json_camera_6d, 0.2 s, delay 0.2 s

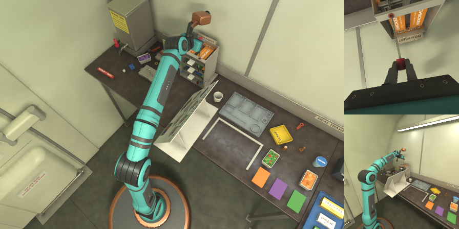R 147 -386 1076, 58 -38 72, -78 -53 34, 20. Base. Camera 2041, -6 -47 -88
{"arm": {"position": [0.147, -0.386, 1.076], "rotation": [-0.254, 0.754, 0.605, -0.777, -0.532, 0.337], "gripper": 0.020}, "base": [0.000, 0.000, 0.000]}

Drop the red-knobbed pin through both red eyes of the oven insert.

{"arm": {"position": [0.153, -0.349, 1.148], "rotation": [-0.257, 0.757, 0.602, -0.777, -0.532, 0.337], "gripper": 0.000}, "base": [0.000, 0.000, 0.000]}
